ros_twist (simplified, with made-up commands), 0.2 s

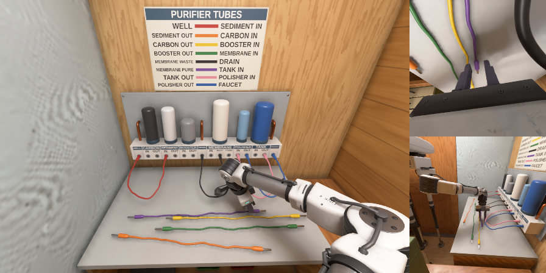R 745 -182 39, 9 -41 -91, 98 20 1, 29. Base. Head 0 28. Camera 261 0 618, 88 0 -47, 0 -100 0

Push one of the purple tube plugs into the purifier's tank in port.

twist: {linear: {x: 0.000, y: -0.015, z: -0.005}, angular: {x: 0.00, y: 0.00, z: 0.00}}
gripper: {position: 0.029}
cmd_vel: {linear: {x: 0.000, y: 0.000}, angular: {z: 0.00}}
head: {pan: 0.00, tilt: 0.00}
